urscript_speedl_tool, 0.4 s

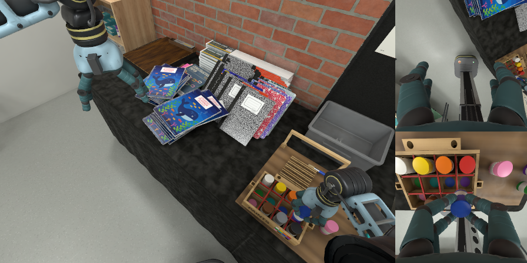R 348 638 182, 0 100 -1, 75 0 -67, 13, tips 19 -15 129, 19 14 129, -19 14 129, -19 -14 129. L -192 292 343, 0 100 0, 98 0 21, 112, tips 19 66 131, 19 -66 131, -19 -66 131, -19 66 131. Base. Camera 778, 0 78 63, 100 0 0

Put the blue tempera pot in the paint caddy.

speedl(in_tool([0.029, -0.059, 0.047, 0.00, 0.01, -0.02]), a=5) # right
rq_move(255) # right
set_thumb([0.000, 0.000, 0.000]) # right
set_index([0.000, 0.000, 0.000]) # right
set_middle([0.000, 0.000, 0.000]) # right
set_ring([0.000, 0.000, 0.000]) # right
speedl(in_tool([0.000, 0.000, 0.000, 0.00, 0.00, 0.00]), a=5) # left
rq_move(0) # left
set_thumb([0.000, 0.000, 0.000]) # left
set_index([0.000, 0.000, 0.000]) # left
set_middle([0.000, 0.000, 0.000]) # left
set_ring([0.000, 0.000, 0.000]) # left
set_base([0.000, 0.000, 0.000])
